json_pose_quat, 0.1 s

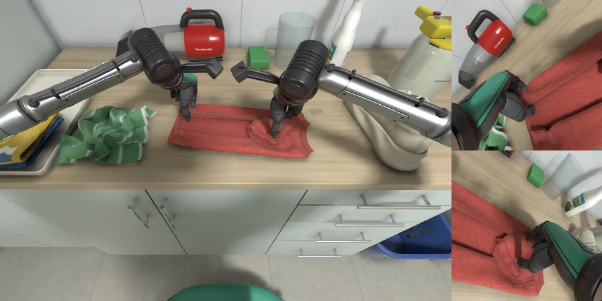R 508 -123 901, -12 2 -99, 97 -23 -12, 28, tips 15 19 124, 15 80 125, 6 44 74, -10 40 66, -21 39 60. L 563 95 899, -8 1 -100, -99 15 8, 23, tips 15 -22 124, 14 -77 125, 6 -44 74, -10 -40 66, -22 -39 59. Base. Head 0 46. Camera 130 0 1293, 61 0 -80, 0 -100 0
{"right": {"position": [0.508, -0.123, 0.901], "rotation": [0.044, -0.782, -0.621, 0.039], "gripper": 0.028, "thumb": [0.015, 0.019, 0.124], "index": [0.015, 0.080, 0.125], "middle": [0.006, 0.044, 0.074], "ring": [-0.010, 0.040, 0.066], "little": [-0.021, 0.039, 0.060]}, "left": {"position": [0.563, 0.095, 0.899], "rotation": [0.026, 0.652, -0.757, -0.031], "gripper": 0.023, "thumb": [0.015, -0.022, 0.124], "index": [0.014, -0.077, 0.125], "middle": [0.006, -0.044, 0.074], "ring": [-0.010, -0.040, 0.066], "little": [-0.022, -0.039, 0.059]}, "base": [0.000, 0.000, 0.000], "head": [0.001, 0.801]}

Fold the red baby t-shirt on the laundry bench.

{"right": {"position": [0.506, -0.122, 0.899], "rotation": [0.041, -0.782, -0.621, 0.036], "gripper": 0.035, "thumb": [0.015, 0.014, 0.124], "index": [0.015, 0.087, 0.125], "middle": [0.007, 0.044, 0.075]}, "left": {"position": [0.561, 0.095, 0.899], "rotation": [0.027, 0.653, -0.757, -0.026], "gripper": 0.029, "thumb": [0.015, -0.018, 0.124], "index": [0.014, -0.082, 0.126], "middle": [0.006, -0.043, 0.074], "ring": [-0.010, -0.040, 0.065], "little": [-0.021, -0.039, 0.059]}}
